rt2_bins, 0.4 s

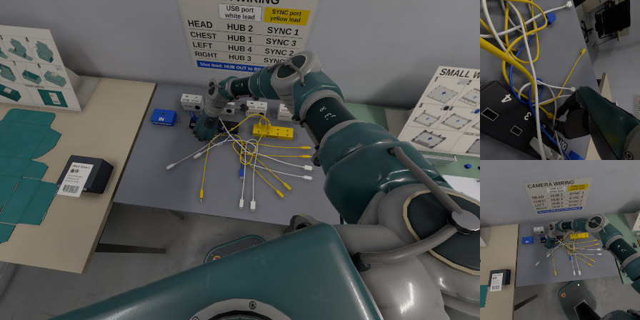R 576 -19 17, 41 31 -86, -86 45 -24, 0, tips 14 37 124, 17 54 126, 7 43 71, -10 40 63, -21 39 57. Base. Head -18 65. Camera 110 -21 741, 39 -13 -91, -31 -95 0

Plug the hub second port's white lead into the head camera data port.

0 128 131 128 128 128 128 255 128 128 128 128 128 128 128 128 127 128 129 128 128 129 127 128 128 128 128 128
